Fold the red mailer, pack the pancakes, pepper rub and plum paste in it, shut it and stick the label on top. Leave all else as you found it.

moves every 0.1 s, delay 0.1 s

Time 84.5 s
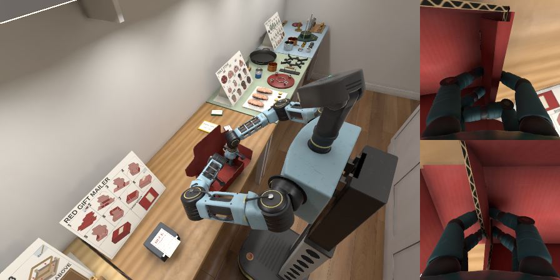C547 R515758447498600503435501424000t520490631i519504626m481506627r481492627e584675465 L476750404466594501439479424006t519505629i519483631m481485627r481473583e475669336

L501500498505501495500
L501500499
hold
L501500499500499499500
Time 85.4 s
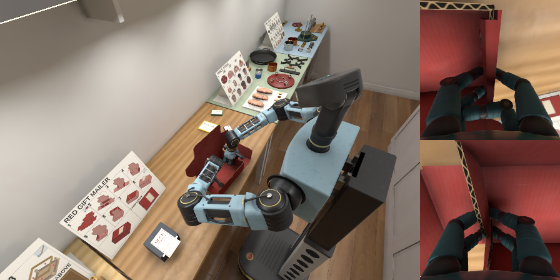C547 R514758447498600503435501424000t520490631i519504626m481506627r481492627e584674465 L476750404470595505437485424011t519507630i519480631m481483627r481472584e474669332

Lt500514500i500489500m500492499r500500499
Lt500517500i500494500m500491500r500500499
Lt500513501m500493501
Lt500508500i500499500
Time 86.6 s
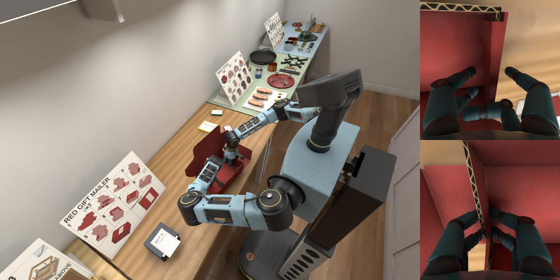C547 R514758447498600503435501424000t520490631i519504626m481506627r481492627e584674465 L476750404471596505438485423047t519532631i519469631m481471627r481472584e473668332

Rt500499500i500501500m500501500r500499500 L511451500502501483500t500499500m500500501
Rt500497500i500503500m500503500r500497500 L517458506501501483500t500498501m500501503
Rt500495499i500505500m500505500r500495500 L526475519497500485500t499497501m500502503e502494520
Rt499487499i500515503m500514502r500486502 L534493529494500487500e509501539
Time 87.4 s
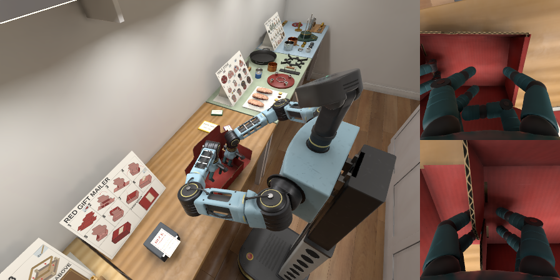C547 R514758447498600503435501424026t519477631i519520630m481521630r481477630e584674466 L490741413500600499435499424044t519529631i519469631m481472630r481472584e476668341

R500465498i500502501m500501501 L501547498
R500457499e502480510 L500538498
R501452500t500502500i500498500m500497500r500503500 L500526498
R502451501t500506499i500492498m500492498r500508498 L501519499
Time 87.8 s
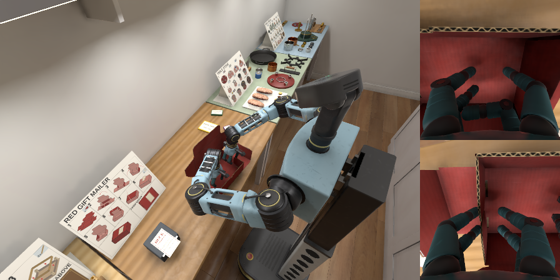C547 R514746447497600503435500424028t518477631i519521631m481522631r481478631e586668469 L491757414500600499435500424044t519529631i519469631m481472631r481472584e480675343

R509460508498500501500i500491498m500491498r500509498 L501511498
R516473518496500502500t500499501i500503501m500503501r500498501 Lt500499500
R524488528494500502500t500496501 L500509498t500498500m500500501
R529497536493500503500 Lt500497500i500498501
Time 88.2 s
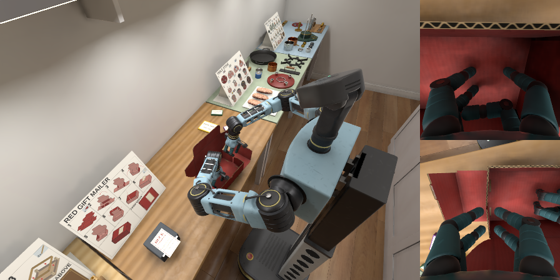C547 R517733449496600501435498424017t518482630i519515629m481515630r481485630e591664472 L491758414500600500435500424044t519529631i519469631m481471631r481472584e481675344

R533503539492499504500 Lt500496500m500500502
R534505539492499504500m500501500r500498500 Lt499495500
R529509533493500503500 Lt499494501i500497502
R521513525494500502500
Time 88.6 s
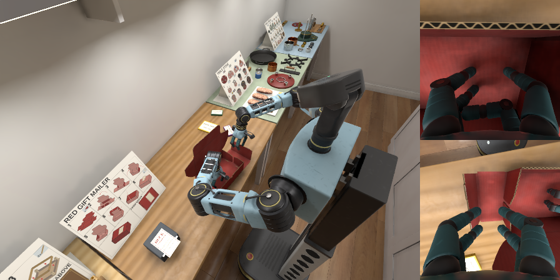C547 R529733463491599491436487424028t518478631i519522631m481522631r481478631e610662476 L491758414500600500435500424044t519529631i519469631m481472631r481472584e480675343

R511521513
R503528504 Lt500500499i500499499m500500499
R498532497e492510497
R496531495e490509497 Lt501500498i500499498m500501498
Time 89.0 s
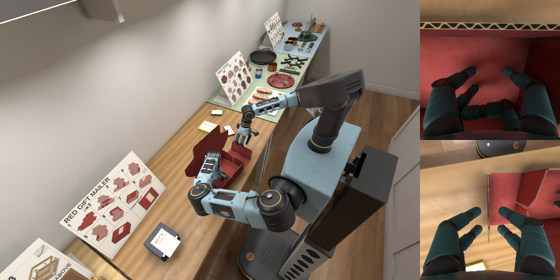C547 R533741468489599487437483425028t518478631i519522631m481522631r481478631e611664475 L491758414500600500435500424043t518529631i519469631m481472631r481472584e481675344

R497521496
Lt501497500i500497500
Lt500496501i500496501m500499502
hold
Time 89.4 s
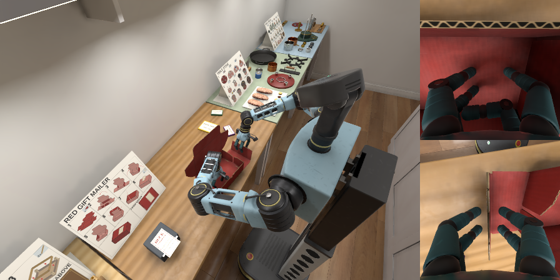C547 R532748467489599487437483425028t518478631i519522631m481522631r481478631e609666474 L491759414500600500435500424044t519529630i519469629m481472629r481472584e481675344

hold
Rt500506500i500494500m500495500r500506500 Lt500499502i500501502m500500502
R499500500 Lt499499502i500503502m500501502
Rm500495500 Lt499498502i500505502m500502502
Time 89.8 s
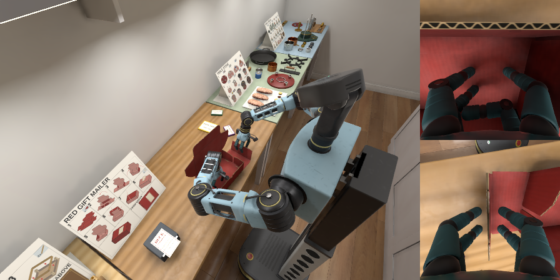C547 R533748467489599487437483425021t518482631i519519631m481519631r481481631e609666474 L491758414500600500435500424045t519529631i519468631m481472631r481472584e481675344

R499500500t500506500i500494500m500495500r500506500 Li500505502m500501502
Rt500506500i500494500m500495500r500506500 Lt499496501m500500502
Rm500495500r500506500 Lt499495500m500498501
Rt500506500i500494500m500495500r500506500
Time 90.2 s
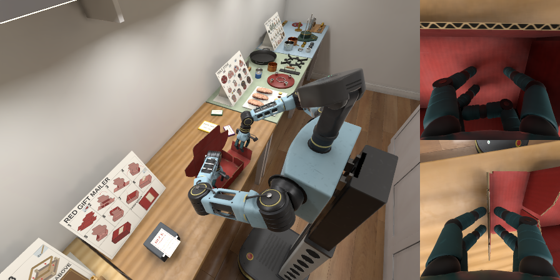C547 R532748467489599487437483425008t518488631i519513631m481514631r481487631e609666474 L491758414500600500436500424044t518530633i519469633m481473632r481473585e481675344

Rt500506500i500494500m500495500r500506500
Rt500506500i500494500m500495500r500506500
Ri500494500m500495500r500506500
Rt500500499i500499500m500495500r500501500
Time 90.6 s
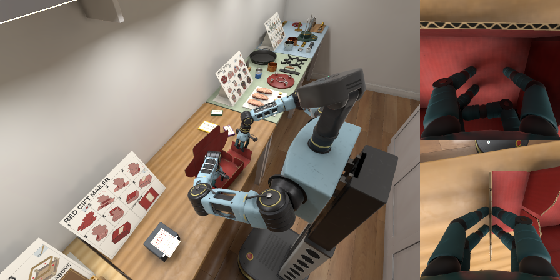C547 R532748467489599487437483425000t518493632i519509632m481509632r481493632e609666474 L491758414501600500436500423044t518529632i519469633m481473632r481473585e481675344

Rt500507496i500489495m500491496r500509495
Rt500518490i500474484m500476486r500524485
Rt500526484i500463473m500465474r500536473
Rt500527482i500462469m500464471r500538470
Ri500462470
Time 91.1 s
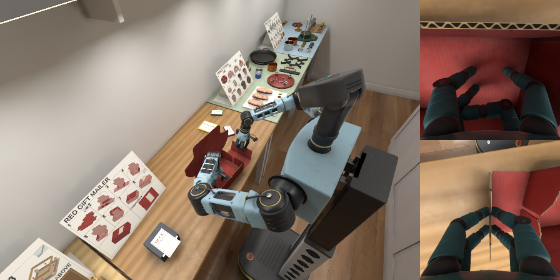C547 R532748467489599487437483425000t518495630i519507631m481507631r481494631e609666474 L491758414501600500436500423044t518529632i519469633m481473632r481473585e481675344

Rt500526483
R500500501
hold
hold
hold
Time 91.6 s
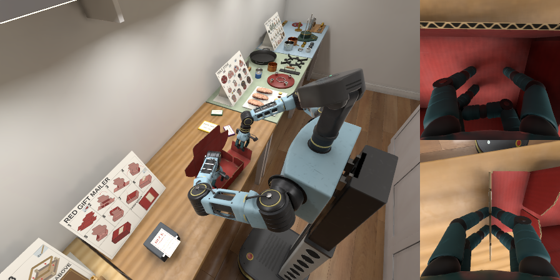C547 R533748467489599487437483425000t518495630i519507631m481507631r481494631e609666474 L491758414501600500436501423044t518529632i519469633m481473632r481473585e481675344

hold
R499499500501500499500
R494494494506500496500
R489488488511500491500
R484483482515500488500
R482482479516500486500
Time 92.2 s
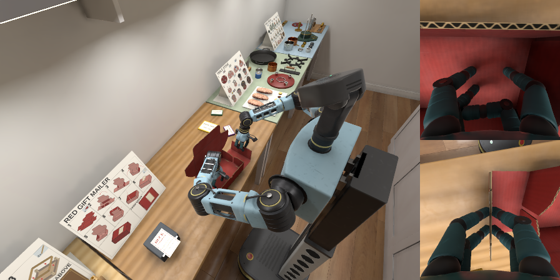C547 R531746465495600494436493424000t518495630i519507631m481507631r481494631e603665474 L491758414501600500436500423044t518529632i519469633m481473632r481473585e481675344

R480482478517500486500
R479484477517500486500
R478485475517500486500
R477487474517500487500t500524485i500461469m500463470r500535472
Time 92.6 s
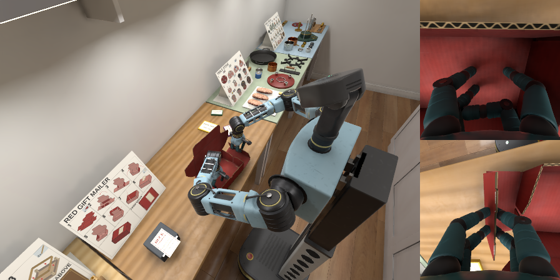C547 R525740459512598514437519425000t518495630i519507632m481507631r481495630e586665470 L491758414501600500436500423044t518529632i519469633m481473632r481473585e481675344

R477490473516500487500 Lt501498498i500498498m500498498
R476492472515500488500 Lt501498496i500495497m500496497
R476494472512500490500 Lt501497495i500494497m500494497
R478496474509500493500 Lt501496497i500495498m500494498
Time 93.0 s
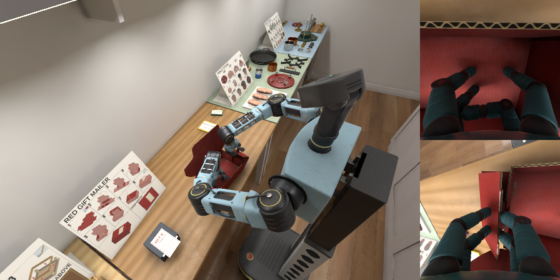C547 R518736451528590533442543431000t518496629i519508632m481508631r481496630e568666460 L491758414501600500435500424044t519529630i519468630m481472630r481473585e481675344

R490499488503500498500t500523486i500460467m500462469r500534474 Lt501497500i500495500m500494501
R504502505498499503500e508496509 Lt501499503i500498502m500498502
R516506520492499507500 Lt499503505i500505503m500504503
R521508525489500510500 Lt498503505m500506503
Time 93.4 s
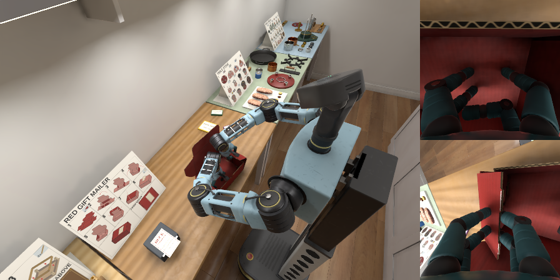C547 R515735447532587538444550434000t518496629i519508632m481508631r481496629e565666456 L490759414500600501435501424043t519525628i519466629m481470629r481473585e481675343

R521509526486500511500 Lt497504505i500506503
R519509523486500511500 Lt497506504i500506502m500506502
R512506516490500508500t500523487i500460466m500461468r500533475 Lt498507503i500504502m500504502
R506503508 Lt499508501i500502501m500500501
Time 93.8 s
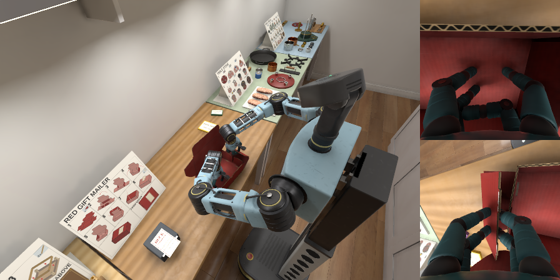C547 R523738456520595523439531427000t518496629i519508632m481508631r481496629e582665469 L491758414500600499436499423040t518528633i519471632m481475632r481473585e481675344

hold
Lt501500497i500495498m500494498
Lt502499495i500494498
Lt502500495i500494498m500494498
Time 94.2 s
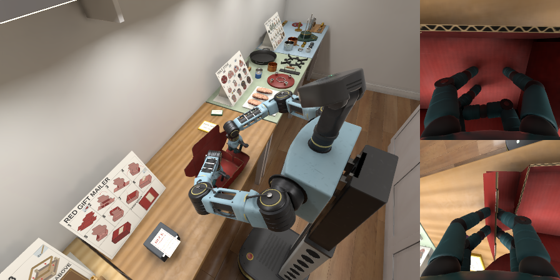C547 R524738457518596521438528427000t518495630i519507632m481508631r481495630e584665469 L491758414501600499436500424041t518528631i519471631m481475631r481473585e481675344

Lt502500496i500492498m500491499
Rt500493500i500493494m500495495r500509494 Lt501500500i500492500m500490501
Rt500486500i500507499m500507499r500510494 Lt499500503i500492502m500490502
Rt500488499
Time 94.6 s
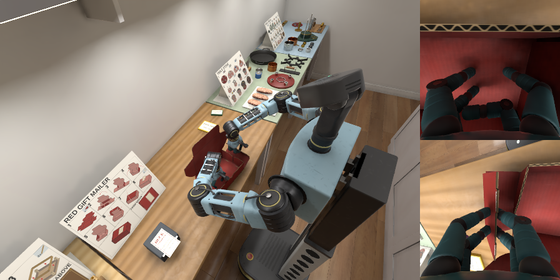C547 R524738457518596521438528427000t518493630i519508631m481508631r481494630e584665469 L491759414501600501435501424043t520527627i519468628m481472628r481473585e481675343

Rt500486500i500507499m500506499r500510495 Lt497501505i500506503m500504503
Rt500481501i500506499m500506499 Lt495500505i500506503
Rt500486502i500507499m500507499r500506496 Lt494500504m500506502
Ri500509500m500508500r500506496 Lt494501503i500506502m500506502
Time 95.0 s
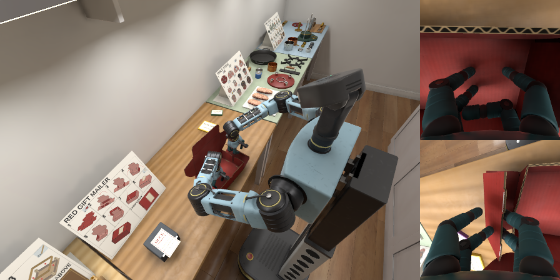C547 R524738457518596521438528427028t518474630i519517630m481518630r481500627e584665469 L491758414500600499436500423042t518528632i519470632m481473631r481473585e481675344

Ri500512501m500511501r500505496 Lt496501502i500504501m500503502
Rt500501500i500512501m500512501r500505496 Lt499502500i500501500m500500501
Rt500501500i500508501m500508501r500505496
Ri500503501r500505496 Lt504500495i500494497m500494497
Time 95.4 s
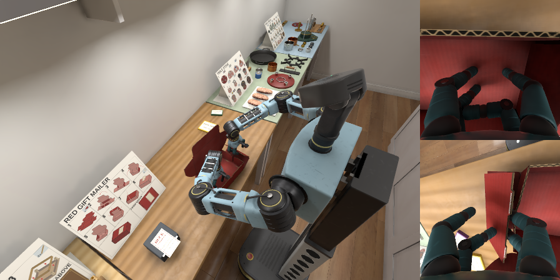C547 R524738457518596521438528427044t518469631i519529631m481529631r481505623e584665469 L492758414500600499436499423041t516529633i519472633m481476632r481473585e481675344

Lt506502495
Rr500504496 Lt506503494i500494497
Rr500504496 Lt504501497i500492499m500490500
Rr500505496 Lt501500500i500491501m500489502
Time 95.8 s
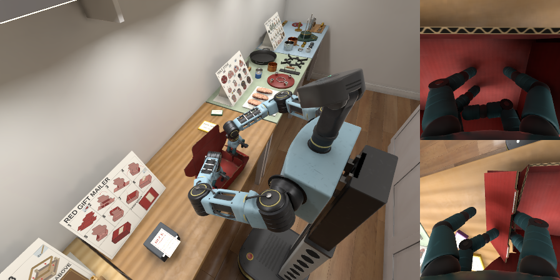C547 R524738457518596521438528427045t518470631i519531632m481531631r481509620e584665469 L491759414501600500435501424044t522530627i519470629m481474628r481473585e481675343

R498494499497500503500r500504496 Lt497498505i500496502m500493502
R496482499492500507500r500504496
R493472499487500511500r500504496 Li500503503m500502503
R492467499485500513500 Li500504502m500506502
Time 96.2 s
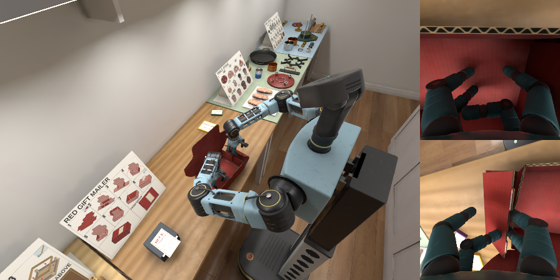C547 R523735457513598516437521425045t518470631i519531632m481531631r481513615e588663471 L491758413500600499436500423046t521528630i519466630m481469630r481473585e481675344

R494470501483500513500 Li500506503m500506503
R499478506483500514500t500499500i500500499 Li500506502m500506502
R507489513481500515500 Lm500506502
R514501520481500516500 Lm500504501
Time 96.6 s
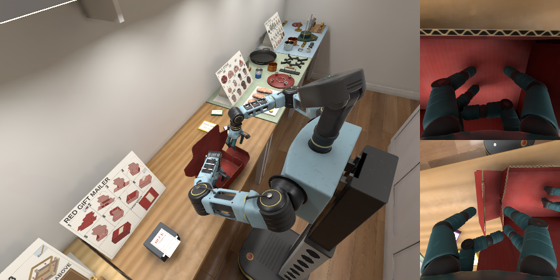C547 R522725457496600497435495424045t518469631i519531632m481531631r481515613e599661475 L492758414501600500435501424045t520530632i519470632m481473632r481473585e481675344

R519508525480499516500i500501500
R521512527480500516500
R522513528480500516500
R522513528480500517500
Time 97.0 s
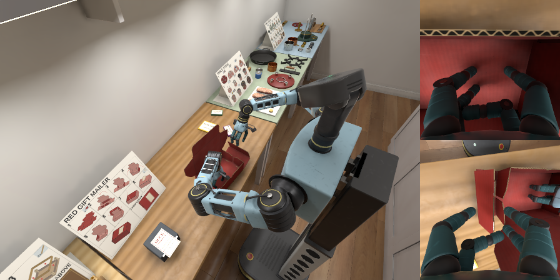C547 R528727465477594473440465428046t518469631i519531631m481531631r481515613e616662475 L492758414501600501435501424044t520530632i519470633m481474632r481473585e481675343

R518511523484500514500
R510506514490500509500
hold
hold
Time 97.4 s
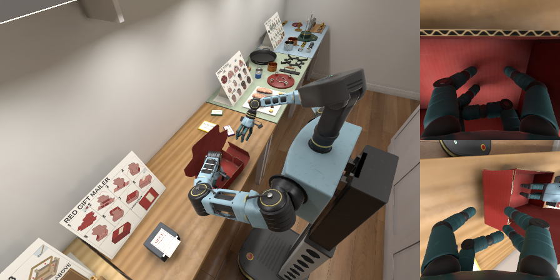C547 R534730472464583457447444436046t518469631i519531631m481531631r481515613e623663474 L492758414501600501435501424044t520531632i519470633m481474632r481473585e480675343

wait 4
R498501500
hold
hold
R498500499
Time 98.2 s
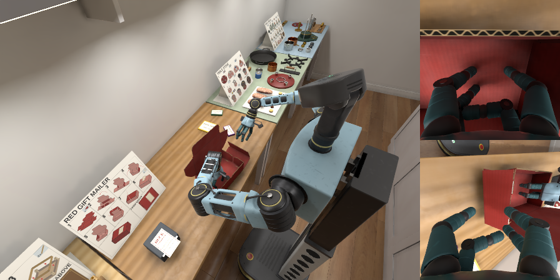C547 R533731472464583457447444436046t518469631i519531631m481531631r481515613e623663474 L492758414501600501435501424044t520530632i519470633m481474632r481473585e481675343

hold
hold
R497513498495500504500e498505499
R496526497489500509500e496514496
R496536497484501513500e492524493
